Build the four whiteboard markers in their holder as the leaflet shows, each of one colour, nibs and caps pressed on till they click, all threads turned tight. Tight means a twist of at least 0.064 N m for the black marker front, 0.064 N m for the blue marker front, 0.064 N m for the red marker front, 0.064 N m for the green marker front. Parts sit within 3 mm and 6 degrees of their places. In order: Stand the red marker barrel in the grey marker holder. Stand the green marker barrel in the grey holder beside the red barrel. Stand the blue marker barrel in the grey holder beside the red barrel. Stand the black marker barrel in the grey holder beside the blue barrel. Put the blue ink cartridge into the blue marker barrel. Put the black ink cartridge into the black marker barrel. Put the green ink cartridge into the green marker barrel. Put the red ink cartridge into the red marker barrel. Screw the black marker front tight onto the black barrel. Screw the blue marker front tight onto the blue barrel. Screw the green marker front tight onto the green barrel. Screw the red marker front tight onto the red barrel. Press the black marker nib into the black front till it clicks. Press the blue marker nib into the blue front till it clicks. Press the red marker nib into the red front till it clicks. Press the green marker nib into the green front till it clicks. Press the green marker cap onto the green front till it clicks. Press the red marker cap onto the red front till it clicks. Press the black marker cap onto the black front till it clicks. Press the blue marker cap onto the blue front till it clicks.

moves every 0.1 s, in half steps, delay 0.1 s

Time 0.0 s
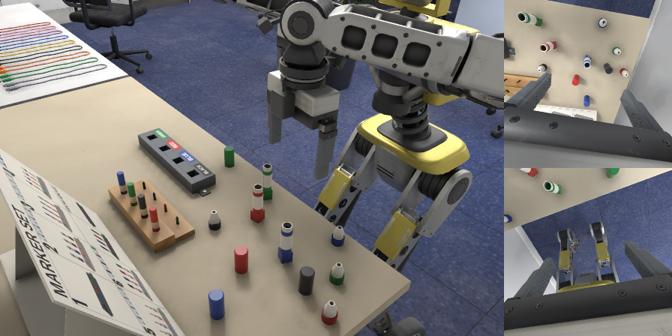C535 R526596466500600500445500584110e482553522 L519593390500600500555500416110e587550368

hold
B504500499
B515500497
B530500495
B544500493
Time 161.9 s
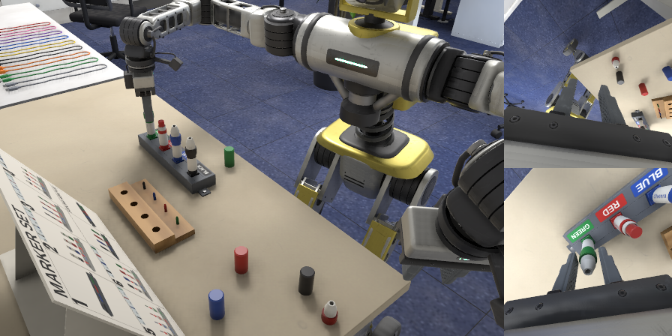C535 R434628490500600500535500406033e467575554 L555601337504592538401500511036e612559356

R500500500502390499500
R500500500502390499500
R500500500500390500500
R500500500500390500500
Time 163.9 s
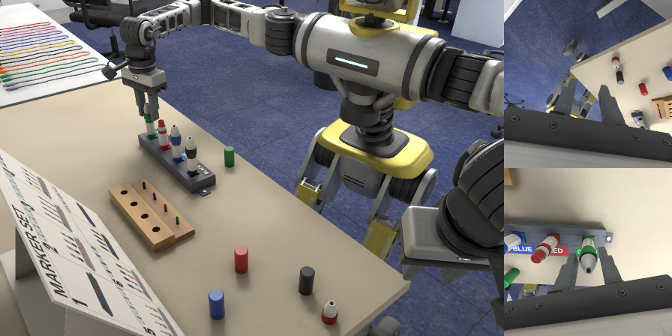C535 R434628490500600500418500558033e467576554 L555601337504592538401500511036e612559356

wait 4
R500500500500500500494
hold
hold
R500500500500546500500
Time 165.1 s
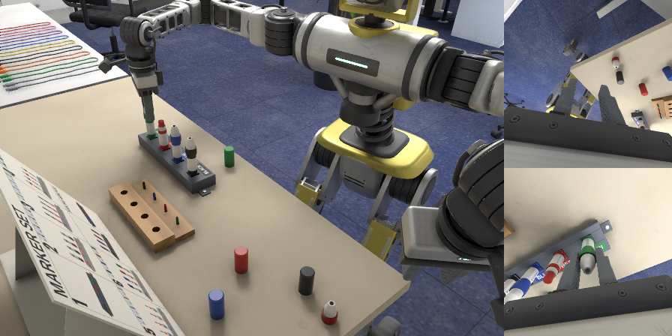C535 R434628490500600500471500596024e467576554 L555601337504592538401500511036e612559356

R500500500500610500500
R500500500501610502500
R500500500501610502500e498504501
R500500500500610500500
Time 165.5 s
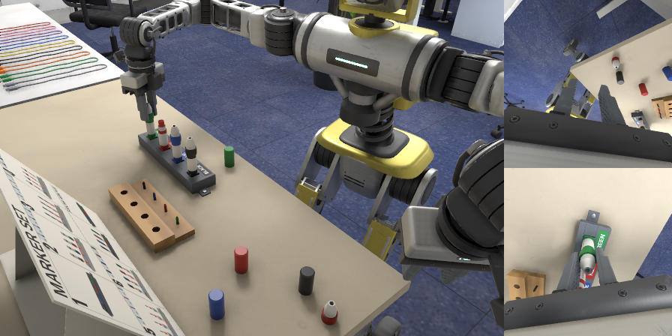C535 R434628490499600500552500586024e467575554 L555601337504592538401500511036e612559356

R500500503500610500500
R501502502500608500500
R501502502500608500500
R500500500500610500500
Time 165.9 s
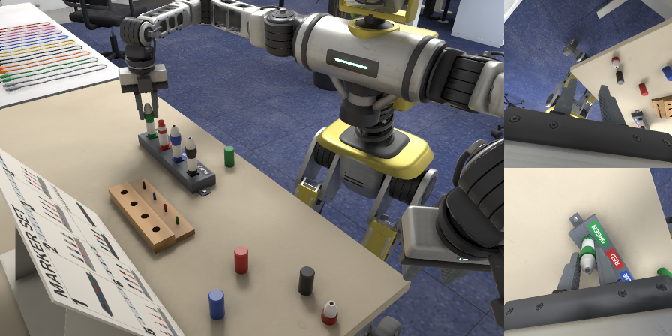C535 R434628490499600500598501519024e467575554 L555601337504592538401500511036e612560356

R500500500500610500500
R500502500500610500500e499506498 Le499500498
R501502502500610500500
R500502500500608500500
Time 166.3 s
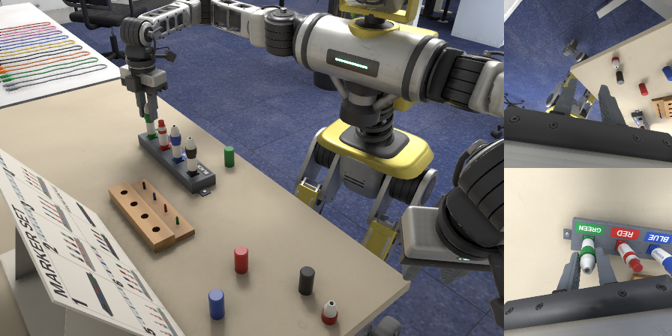C535 R434628490499600500580501440024e467576554 L555601337504592538401500511036e612560356

R501502502499608498500
R500502500499610498500
R500502500500610500500
R502502499500610500500
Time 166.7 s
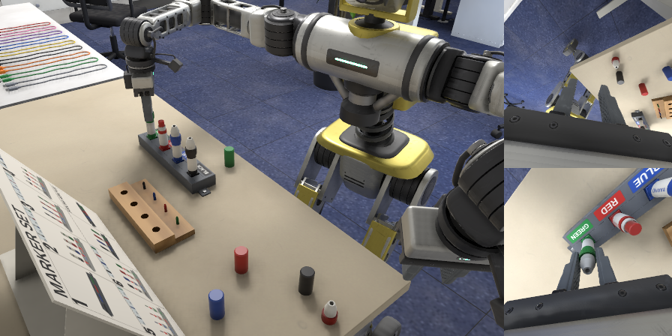C535 R434628490499600500519500402024e467575555 L555601337504592538401500511036e612560356

R500502500500610500500
R500502500499608498500e500506500 Le500498500
R500502500499608498500
R500502500500610500500
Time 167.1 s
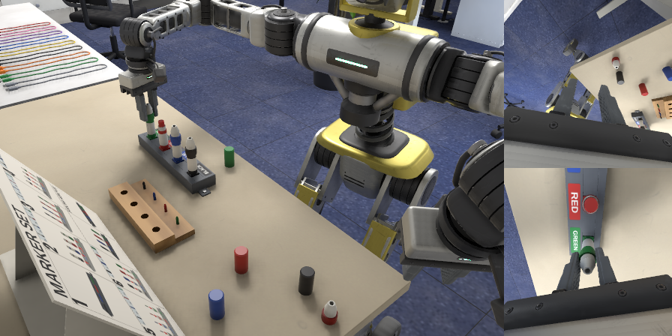C535 R434628490500600500433500426024e467576554 L555601337504592538401500511036e612559356

R500502500500610500500
R500502500500610500500
R500502500500602500510
R500502500500562500509
